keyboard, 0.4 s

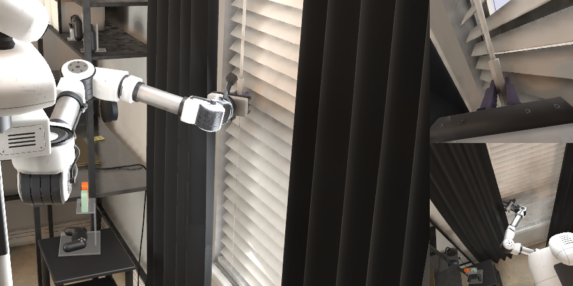R 94 496 1765, 39 0 92, 92 0 -39, 18. Camera 1742, 1 34 94, 100 -4 0

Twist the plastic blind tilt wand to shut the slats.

> a2 w1 q23 x9
